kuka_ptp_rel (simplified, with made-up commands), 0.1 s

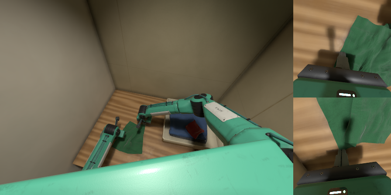R joints 55 15 -106 70 60 -58 -86, 529 -56 14, 3 -2 -100, 41 91 0, 1. L joints -1 10 -24 92 8 -72 0, 466 144 15, 22 -10 -97, -40 -91 0, 0. Torso joints 896. Base. Head -9 52. Camera 129 -11 880, 61 -9 -79, -15 -99 0

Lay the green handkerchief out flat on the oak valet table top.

R: PTP_REL {A1 -0.10, A2 0.73, A3 -0.14, A4 0.96, A5 -0.45, A6 0.07, A7 0.43}
R: GRIP(5.5)
L: PTP_REL {A1 0.07, A2 0.07, A3 0.08, A4 -0.07, A5 0.12, A6 0.02, A7 -0.10}
